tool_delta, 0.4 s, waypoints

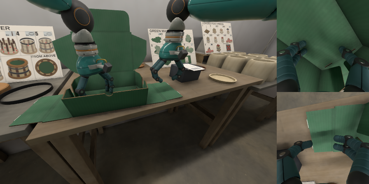R 121 163 368, 0 100 0, -97 0 -23, 49, tips 0 -33 130, 12 32 131, -12 33 131. L -153 194 303, 0 100 1, -51 1 -86, 85, tips 0 52 146, 12 -51 147, -12 -50 147. Base. Head -15 31. Camera 993, 0 51 86, 100 0 0

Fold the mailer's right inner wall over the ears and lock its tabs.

R499478530490500500499t500500500i500500500m500501500 L500502510500500500497t500497500i500501500m500499500 B500500500 E501500
